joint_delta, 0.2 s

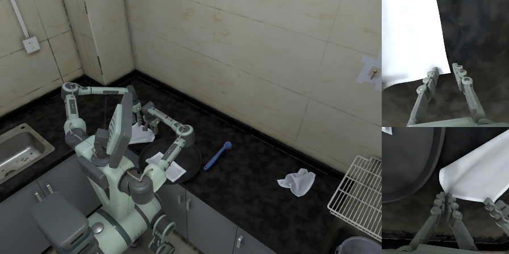R joints 89 -8 -98 74 79 -73 79, 543 219 757, 23 13 -97, -10 99 11, 3. L joints 107 64 -123 94 -83 72 -152, 543 390 737, 0 0 -100, -2 100 0, 39. Torso joints 284. Camera -326 -827 2027, 56 48 -68, 65 -76 -1

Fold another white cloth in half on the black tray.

R500500500499500500500502 L499499499500498500501480
